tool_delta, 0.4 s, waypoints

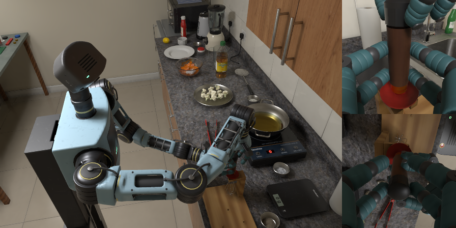R 207 805 711, 0 100 0, -97 0 -26, 19, tips 19 -18 131, 19 17 131, -19 20 132, -19 -20 131. L 198 865 730, 90 0 -43, -43 0 -90, 17, tips 18 16 130, 19 -16 130, -19 -16 130, -19 17 130. Base. Camera 1082, -4 62 78, 100 6 0

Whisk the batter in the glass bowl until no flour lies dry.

R490516501501500624501t500500500i500500500m500492497r500507498 L499499500501500501486t501480491i501533480m501534480r501467480 B500500500
